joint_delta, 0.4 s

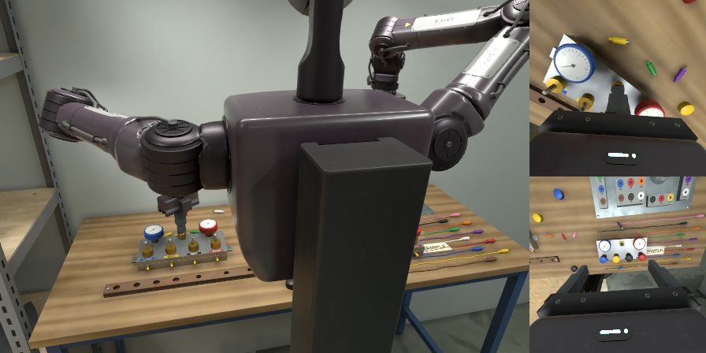R joints -12 133 25 117 -74 40 137, 405 -314 344, 0 0 -100, 0 -100 0, 110. L joints 98 47 -121 99 -64 2 -6, 473 249 69, 0 0 -100, 55 -84 0, 0. Torso joints 775. Base. Camera -478 201 673, 89 -19 -42, -21 -98 1

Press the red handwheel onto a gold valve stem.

R501498499503500499501500 L552514500532468526514501 B500500500
